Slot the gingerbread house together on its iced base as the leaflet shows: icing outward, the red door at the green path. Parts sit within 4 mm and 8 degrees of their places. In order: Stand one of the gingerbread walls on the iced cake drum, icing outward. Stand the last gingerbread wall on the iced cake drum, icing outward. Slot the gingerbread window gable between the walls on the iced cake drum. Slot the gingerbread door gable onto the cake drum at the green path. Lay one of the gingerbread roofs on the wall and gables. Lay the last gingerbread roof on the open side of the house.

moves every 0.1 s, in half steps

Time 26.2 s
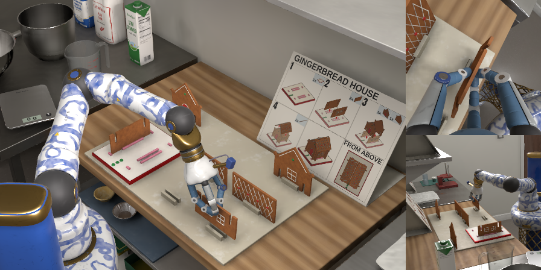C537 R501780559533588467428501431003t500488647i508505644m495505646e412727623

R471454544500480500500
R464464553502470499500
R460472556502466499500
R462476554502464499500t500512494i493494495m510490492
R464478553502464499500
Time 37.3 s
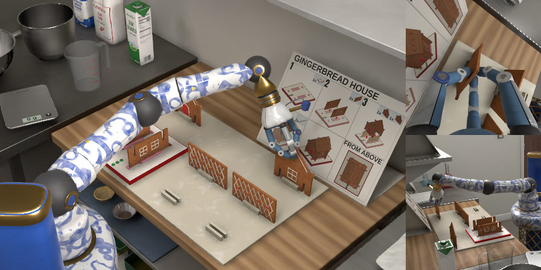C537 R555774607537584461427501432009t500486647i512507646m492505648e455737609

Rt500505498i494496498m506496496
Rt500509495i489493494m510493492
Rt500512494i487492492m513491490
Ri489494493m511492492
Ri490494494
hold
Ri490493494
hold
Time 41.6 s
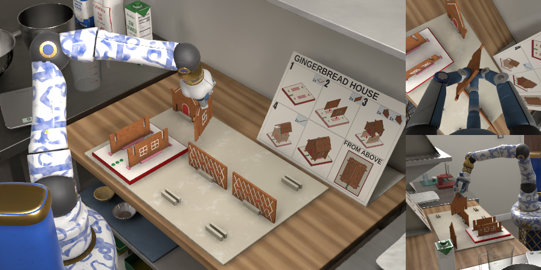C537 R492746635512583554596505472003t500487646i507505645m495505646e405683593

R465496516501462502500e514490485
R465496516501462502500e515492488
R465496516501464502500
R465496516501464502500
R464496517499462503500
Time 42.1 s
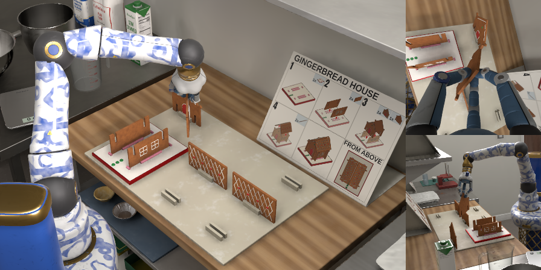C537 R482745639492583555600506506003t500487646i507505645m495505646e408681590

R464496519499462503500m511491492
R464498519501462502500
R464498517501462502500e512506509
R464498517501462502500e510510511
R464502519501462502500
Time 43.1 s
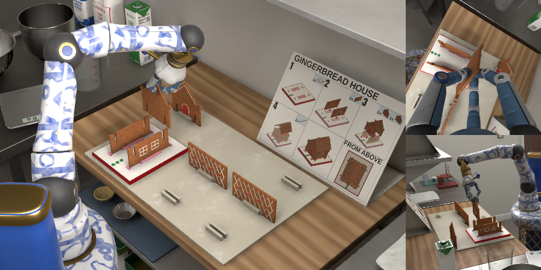C537 R459746649458583537573507568003t500487646i507505645m495505646e412684593

R484524508500490500500e495510515
R494516502
R498508501
hold
R502502499
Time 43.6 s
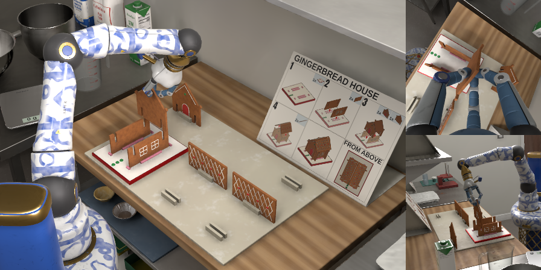C537 R457750650456583535570507571003t500487646i507505645m495505646e412686595

hold
hold
hold
R500500500502500499500
R500504500504502501500
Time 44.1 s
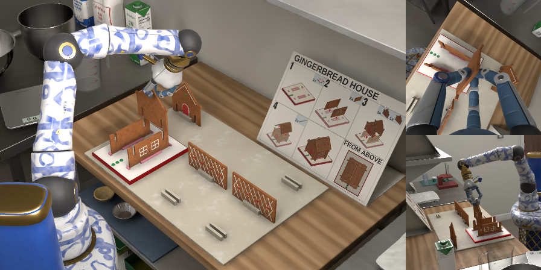C537 R457751651456583536570507571003t500487646i507505645m495505646e412686595

R500506500504502501500
R500508500
R500510500
R500510500
R500510500
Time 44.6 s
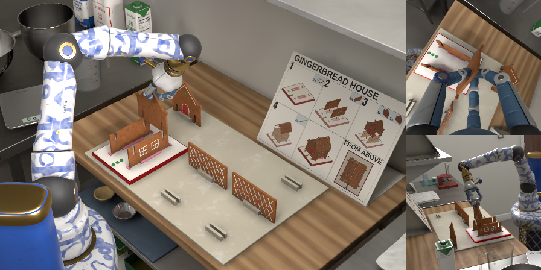C537 R457753651456582537571506570003t500487646i507505645m495505646e412686595

R500512500
R500512500
R499510498
R499508498
R500510500
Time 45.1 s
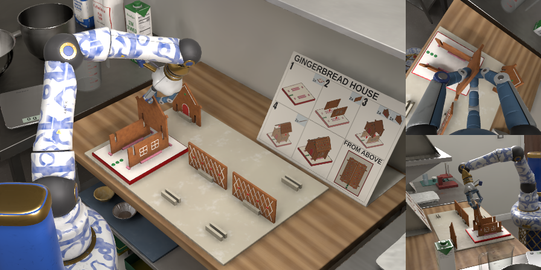C537 R457756650456582537571506570003t500487646i507505645m495505646e412686596

R500510500
R500510500
R500510500
R500510500
R500510500
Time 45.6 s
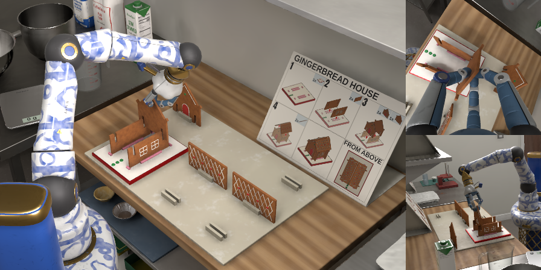C537 R457759651456582537571506570003t500487646i507505645m495505646e412687597

R500510500
R500512500
R500512500
R500510500e496508508
R500510500
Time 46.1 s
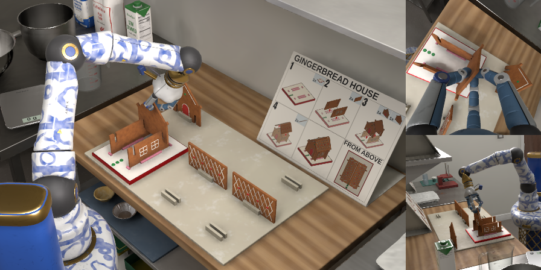C537 R457763651456582537571506570003t500487646i507505645m495505646e412688598

R500510500
R499510498m510490492
R499510498
R500510500m511492492
R500510500
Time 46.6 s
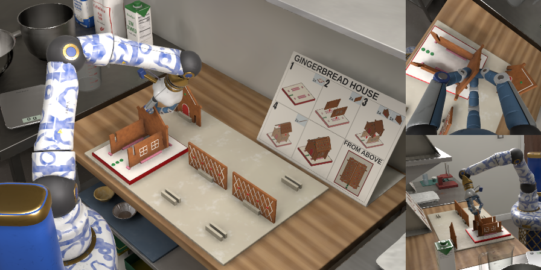C537 R457766651456582537571506570003t500487646i507505645m495504645e412689599

R500510500
R500510500
R500510500
R500510500
R500510500
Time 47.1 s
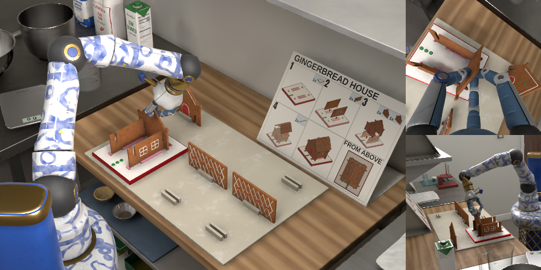C537 R457769651456582537571506570003t500487646i507505645m495504645e413690600

R500510500
R500506500
R500504500
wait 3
R500502500
hold
hold
R500500500t500508496i492495495m508494494
Rt500503499i497498499m503498499
Rt500499500i501500500m499500500
Rt500499500i501501500m499500500
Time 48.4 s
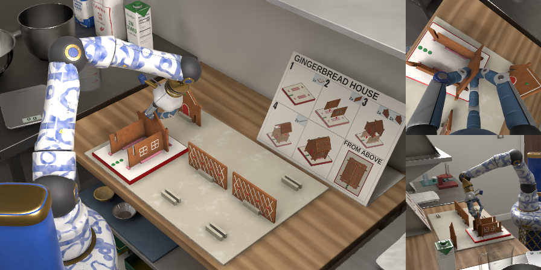C537 R457770651456582537571506570005t500486647i508505645m494505646e413691601

R500500500t500498500i502501500m498501500
Rt500498500i502501500m498501500
Rt500495500i505503500m493504500
R500496500t500490500i511506501m486507501
R502480499t500491500i511506501m486506501
R503460501i509505501
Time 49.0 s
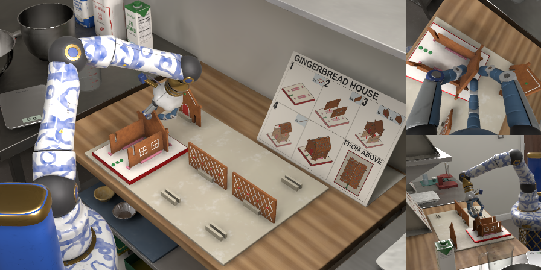C537 R457768651456582537571506570027t500476647i517511646m483511646e413690600

R503446503m495502500e496486489
R505442509e499490492
R522450533e515508505
R541462562501502497500e536528523
R555478583501502496500e551546535
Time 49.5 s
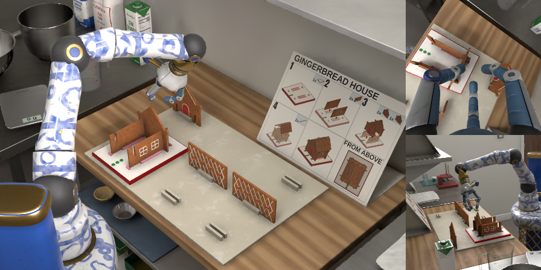C537 R462755658457582537571505570036t500474647i522513647m478513646e416691601

R557492588502502495500e563558539
R560504591502502495500e572566536
R558512592502504495500e580572529
R556522586505504496500e586578521
R547530574505502496500
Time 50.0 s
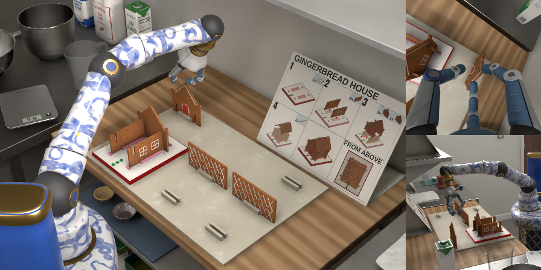C537 R477756682462584538572502569036t500474647i522513647m478513646e436710609

R532534548
R514532523
R505520509
hold
hold
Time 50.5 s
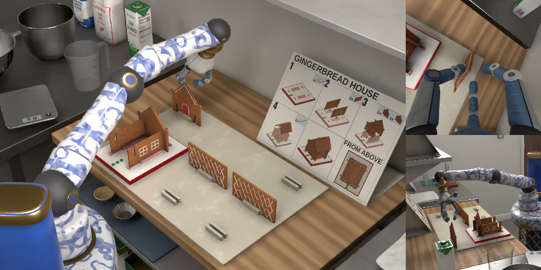C537 R482762688463584539573500569036t500474647i522513647m478513646e445719610

hold
R497514499501502502500t500504500i498498500m502499500
R495530498503504501500t500506500i496497500m504498500
R496540499503502501500t500506500
R497542499t500506500i496497500m504497500
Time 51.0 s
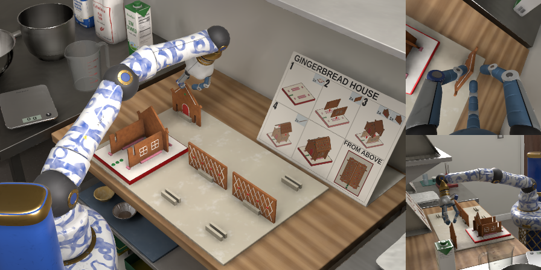C537 R481767688462583541574500567028t500479647i519511647m481512647e441718611

R499536498t500506500i496498500m504497500
R497526497t500506500i496498500m504497500
R497514497t500506500i496498500m504498500
Rt500506500i496497500m504498500
Rt500506500i496497500m504498500
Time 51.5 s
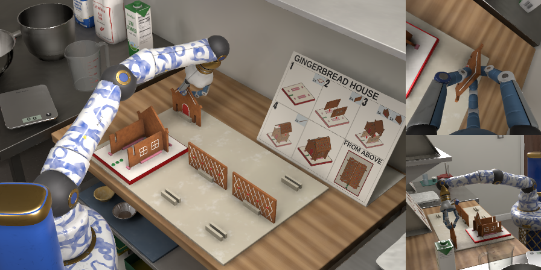C537 R480773688462583541574500567014t500488647i514508647m486508647e440718612

Rt500501500i499500500m505497500
Rt500500499m505497500
Rm506496499
Rt500505498i497497498m503497498
Rt500510496i492495496m506495495
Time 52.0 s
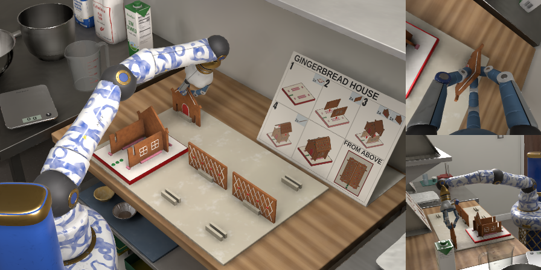C537 R480773688462583541574500567010t500488647i513508647m490507648e440718612

Rt500513494i487492493m510492493
Rt500514493i487491492m512491491
Ri491491494m511490492
Rt500512494i494492496
Ri495491496m508490494
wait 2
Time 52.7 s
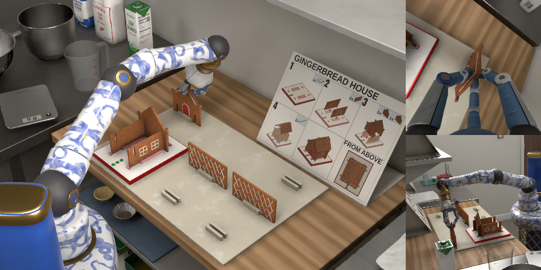C537 R480773688462583541574500567004t500490647i507507645m493507645e440718612

R500478500
R500456500i495490495m507489494
R499436498
R495424493e504480488
R485414482498500501500t500513493i491493494m510492493e493470487
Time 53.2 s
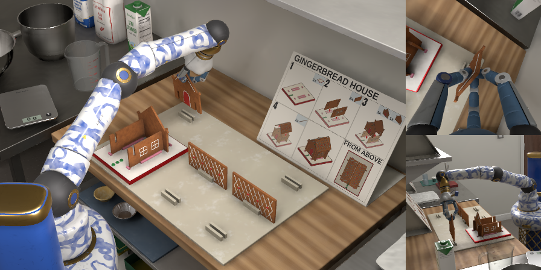C537 R480759687462583541574500567004t500489647i507506645m493506645e441715610

R475406471499498503500e479454482
R463412456499498503500
R457422445
R448432436499498503500
R443442429497498503500
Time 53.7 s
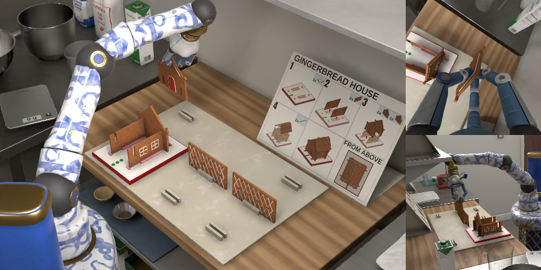C537 R468737673460583540573502568003t500490647i507507644m494507645e428698604

R441454423
R439462422496496501500e428440451
R435474419e431444444
R435484419497498503500e436444432
R434494415497498503500e442446421
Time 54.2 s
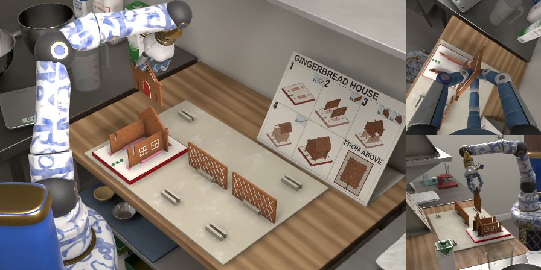C537 R452730651459582539572504569003t500490647i507507644m494507645e409680588

R435508417496496501500
R436528421494496502500i492491494m509491493
R442544427
R457564445496496501500
R472572463
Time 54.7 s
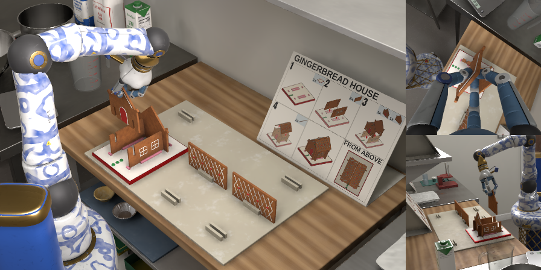C537 R437741633456583536570506571003t500490647i507507644m494507645e401669564

R486558484e494502502
R495536493
R499520498498500501500
R500508500
R500502500
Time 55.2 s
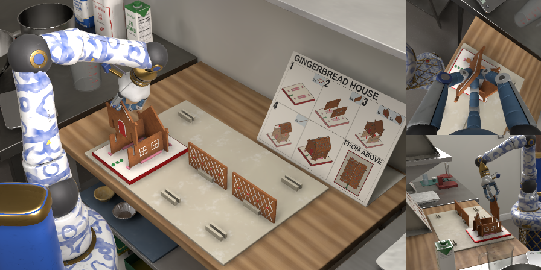C537 R436749631456583535570507571003t500490647i507507644m494507645e401670565

hold
hold
R500500500
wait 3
R501502502501498502500
R501506502
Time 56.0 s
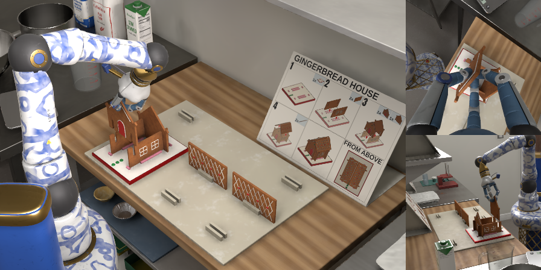C537 R436749632455582535569507572003t500490647i507507644m494507645e401670566

R501508502501498502500
R500510500
R500510500
R500510500
R500510500
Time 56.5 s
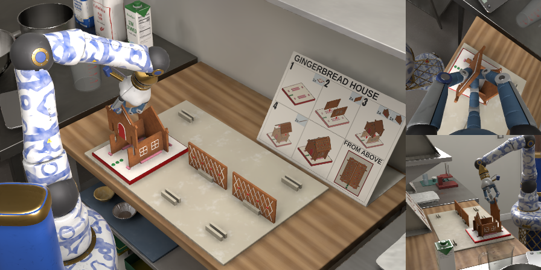C537 R436752632454582535569508572003t500490647i507507644m494507645e401671568

R500510500
R500510500
R500510500
R500510500
R500510500
